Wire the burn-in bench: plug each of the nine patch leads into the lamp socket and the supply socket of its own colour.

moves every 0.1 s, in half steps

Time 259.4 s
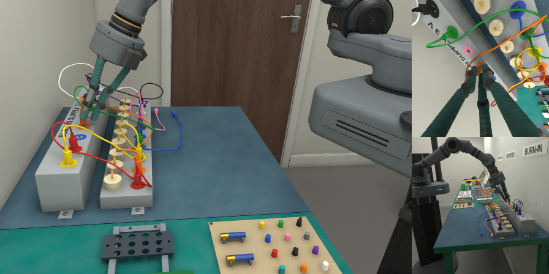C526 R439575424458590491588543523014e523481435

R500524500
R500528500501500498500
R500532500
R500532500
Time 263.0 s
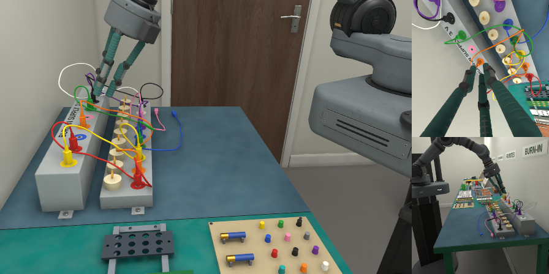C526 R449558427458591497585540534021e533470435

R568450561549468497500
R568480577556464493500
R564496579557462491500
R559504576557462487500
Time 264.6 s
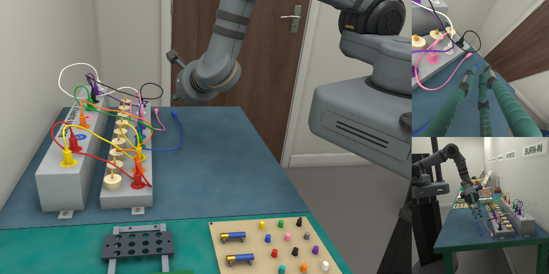C526 R486583480468547582495413548021e530489425

R501578519526492480500
R502552510515496490500
R501524503
hold
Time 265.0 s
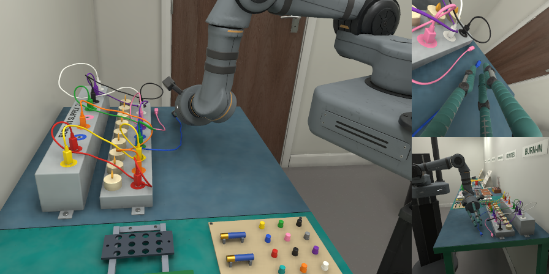C526 R486593481469541585487409539021e522504422

hold
hold
R490506527499500497500
R481510549500502496500
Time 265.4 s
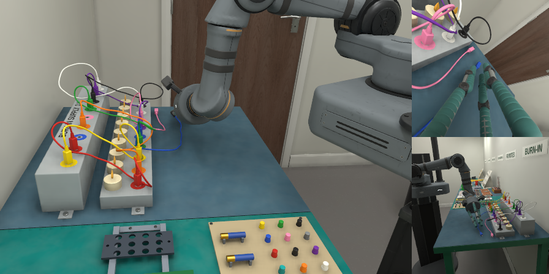C526 R485593485469542585487409540021e522504423

R481516553
R484520539
R492522523500500500500
R496524512
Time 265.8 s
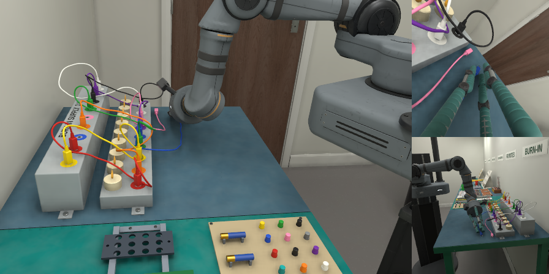C526 R482597492471542586486409540021e519509431

R495516504
R499506502
hold
hold
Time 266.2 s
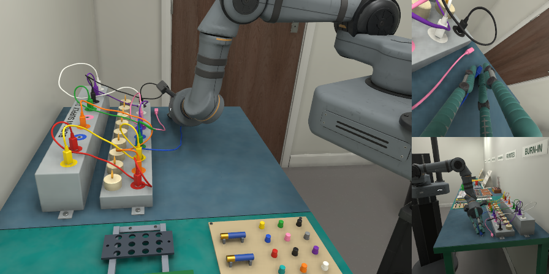C526 R482599493470542586486409540021e519510431

R500502500500500500479
R500504500
Re517506507
Re515504506
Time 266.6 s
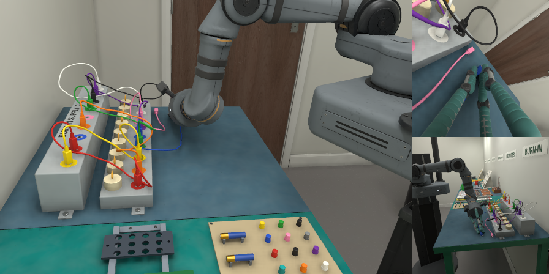C526 R482599493471542586486409540015e520511431

hold
hold
hold
hold
hold
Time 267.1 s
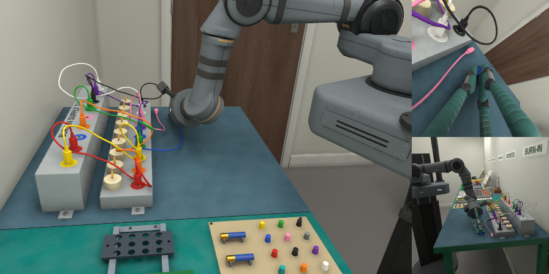C526 R482599493471542586486409540014e521511432

hold
R498502499
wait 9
R500466491492504503500
R502426479483508507500
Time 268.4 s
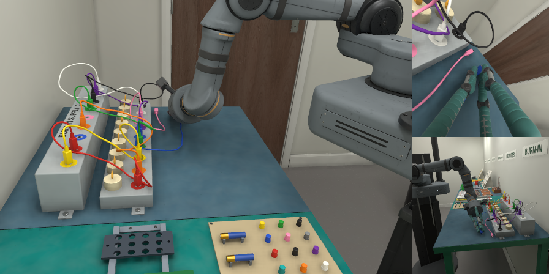C526 R482595491471545585488411543014e521508431

R502400467473516513500
R497392458466524518500
R488394446462530521500
R480402435458532523500
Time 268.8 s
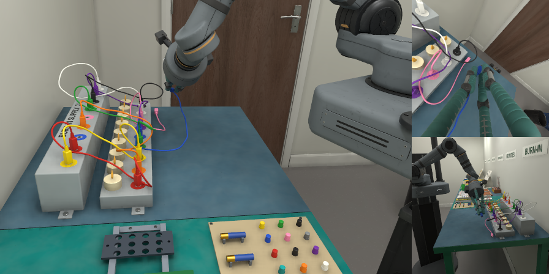C526 R481572482478562576509424565014e530481432

R474414425456534524500
R466426419455536526500e525444500
R455444413454538528500
R453458410454538528500
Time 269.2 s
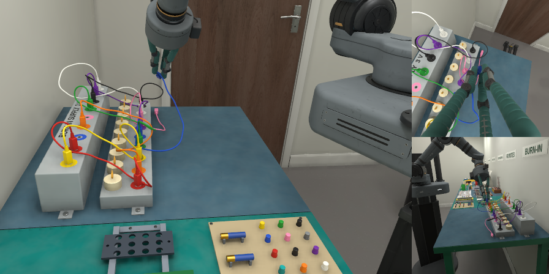C526 R473558464482580557541453578014e535467431

R450472410455538526500
R450482410455540526500
R449492412453540525500
R446498413453538525500
